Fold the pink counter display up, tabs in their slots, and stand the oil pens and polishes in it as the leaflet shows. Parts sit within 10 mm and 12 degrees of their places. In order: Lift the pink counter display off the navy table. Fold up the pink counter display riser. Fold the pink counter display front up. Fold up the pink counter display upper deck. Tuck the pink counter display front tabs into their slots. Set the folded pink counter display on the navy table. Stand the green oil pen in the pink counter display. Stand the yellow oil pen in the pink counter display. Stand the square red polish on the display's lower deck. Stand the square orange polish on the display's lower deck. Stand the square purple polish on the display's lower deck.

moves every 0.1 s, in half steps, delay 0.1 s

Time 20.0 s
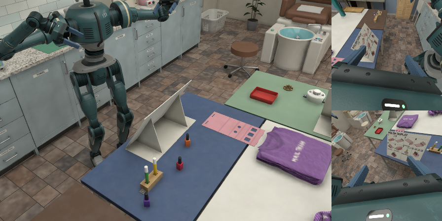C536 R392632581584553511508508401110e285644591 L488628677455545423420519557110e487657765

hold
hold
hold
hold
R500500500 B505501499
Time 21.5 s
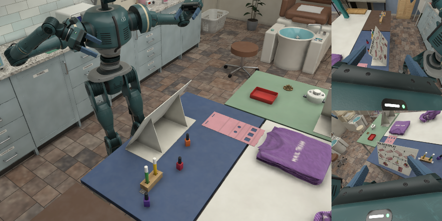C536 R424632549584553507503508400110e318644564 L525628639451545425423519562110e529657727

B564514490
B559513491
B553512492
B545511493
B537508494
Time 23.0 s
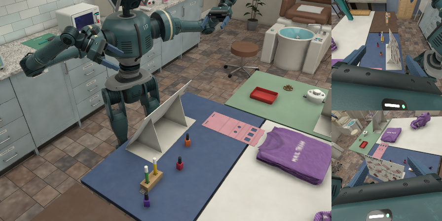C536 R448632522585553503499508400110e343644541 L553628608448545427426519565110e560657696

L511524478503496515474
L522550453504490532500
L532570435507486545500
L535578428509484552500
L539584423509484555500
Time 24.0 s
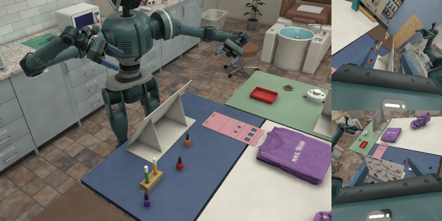C536 R449632522585553503499508400110e343644541 L570665575447514416425446538084e561670685

L553592425532464556500
L555594426538462554500
L557596430544460550500
L557600433546458544500
L556606443548458530500
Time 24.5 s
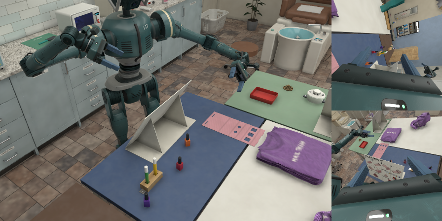C536 R449632522585553503499508400110e343644541 L584690556469526408455411490084e562675671

L554612452551460514500
L551612465549464495500
L549610476547470479500
L543602489544478467500
L539596497542484457500
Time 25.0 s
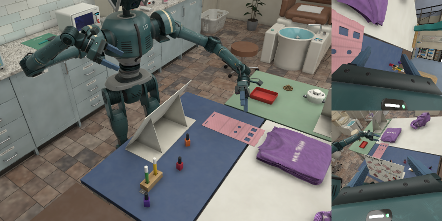C536 R449632522585553503499508400110e343644541 L596720548498563422458429443084e565672658

L537590503541488451500
L536586504540490450500
L536584504540490450500
L534582503540492450500
L531572503536492454500
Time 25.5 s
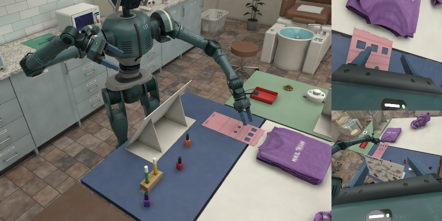C536 R449632522585553503499508400110e343644541 L605743549536579450442477422084e562674643

L526560504531492461500
L515536504519496474500
L506512502
hold
L500500500500498500500
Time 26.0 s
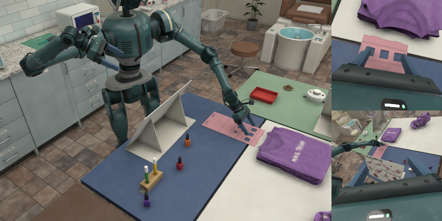C536 R449632522585553503499508400110e343644541 L608752550552577462442500419084e558678635

hold
hold
hold
L502504501
L503508500
L504512498500502500500
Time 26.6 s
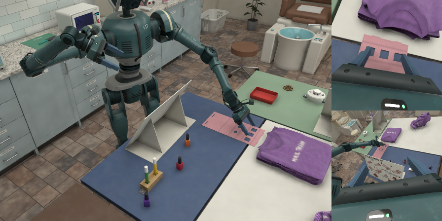C536 R449632522585553503499508400110e343644541 L608752550552577463442500418084e557678634

L504510498
L504510498
L504510498
L504510498
L504510498
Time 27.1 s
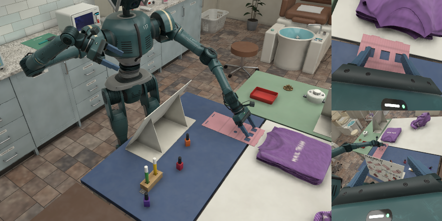C536 R449632522585553503499508400110e343644541 L609755549552577462442500419084e556679632

L504510498
L503510500500502500500
L503510500
L503510500
L501510498
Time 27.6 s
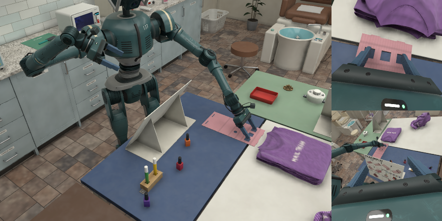C536 R449632522585553503499508400110e343644541 L610758549552577462441500419084e554681630

L500512500
L500512500
L500500500
hold
hold
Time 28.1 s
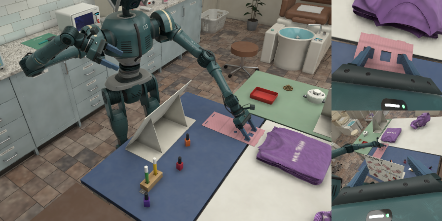C536 R448632522585553503499508400110e343644541 L610759549552577462441500419084e554681629

hold
hold
hold
L500500500500500500460
L500500500500500500460
L500500500500500500460
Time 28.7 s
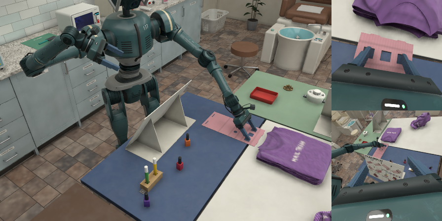C536 R449632522585553503499508400110e343644541 L610759549552577462441500419077e554681629

L500500500500500500460
L500500500500500500490
L500500500500500500490
L500500500500500500490
L500480500
L500454500
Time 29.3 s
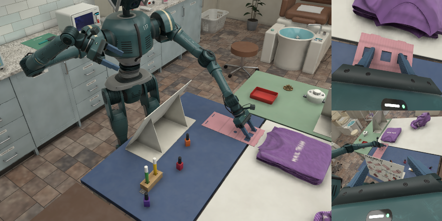C536 R449632522585553503499508400110e343644541 L610759549552577462441500419065e554680630

L502432501
L500422500498502499500
L500408500498504499500
L500394500497506497500
L498388499497506497500
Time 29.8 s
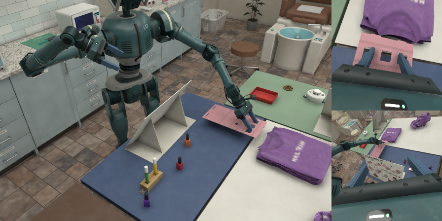C536 R449632522585553503499508400110e343644541 L610738549552576460439500420065e563672640

L498386499497506497500
L500386497497506497500
L501388498497506497500e519452521
L501388498497506497500e516452519
L498388499497506497500e513456516
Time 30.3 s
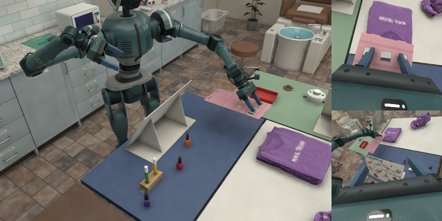C536 R449632522585553503499508400110e343644541 L610708548552573455435499424065e568660647

L498386499497506497500
L500386500497506497500
L498388499497506497500
L498386499495506496500
L493388496495506496500
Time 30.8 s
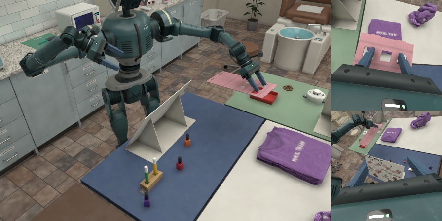C536 R449632522585553503499508400110e343644541 L610678548551570450431499428065e570650649

L485390496497506497500
L467394493497508497500
L448402490495508496500
L428418486495508496500
L413436482497506497500e496470481
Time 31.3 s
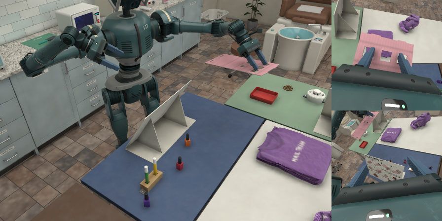C536 R449632522585553503499508400110e343644541 L602650546550566444426499433065e570641646

Re500500500 L402452480497506497500
L396460480498506496500
L392466479497506497500
R500502500500500500460 L395468479497506497500
R521496502510500501460 L393468478497508497500
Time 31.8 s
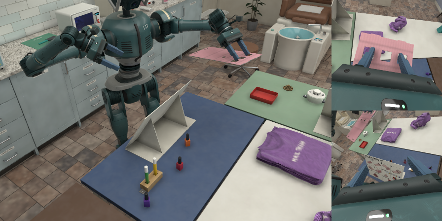C536 R449632522585553503499508400110e343644541 L575638541549563439422499437065e568635638

R549490507523498501460 L393468478497508497500
R579484512537496500460 L395468479497506497500
R598480515545496499460 L395468479497506497500
R606476517550496500460 L393468480497506497500
R609474517550496500461 L393468480497506497500
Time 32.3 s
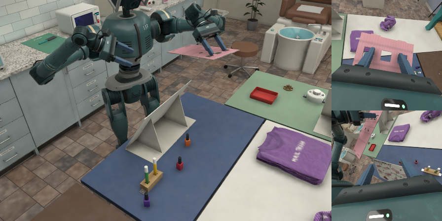C536 R466628524584549521501537407066e367648525 L546629536547560435419499442065e561628624

R608474518550496500500 L405472482497506497500
R605474515550498500500 L424476485497504497500
R591476514543498499500 L452486491498504499500
R570482510534498500500 L480494496
R543488505520500498500
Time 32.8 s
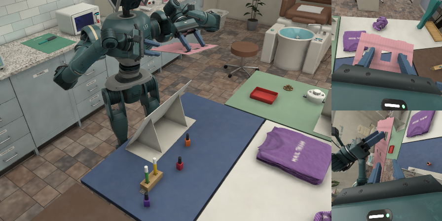C536 R492622528583536542504572431032e392648519 L527623532545557432417500445065e554623614

R517494501508500499500
hold
R498500499
hold
hold
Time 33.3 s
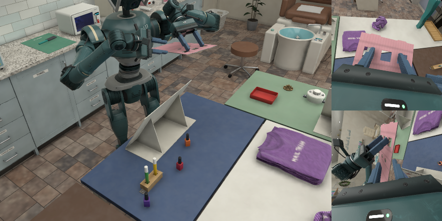C536 R496621528583533545504576436032e395648519 L527623532545557431416500445065e554623614

R510510503521500494500
R519522506540498490500
R526530506552496489500
R529528509553494487500
R534522513545496491500
